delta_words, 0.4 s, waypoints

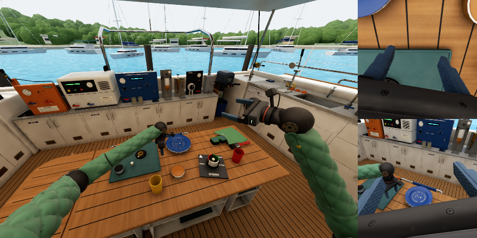R 237 244 477, -63 16 76, 72 -26 65, 110. L -124 690 643, 0 100 0, 5 0 -100, 70. Camera 811, 0 54 84, 100 0 0

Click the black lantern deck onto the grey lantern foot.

R right 0 tipaway 0 L left 145 down 4 away 37 ccw 2
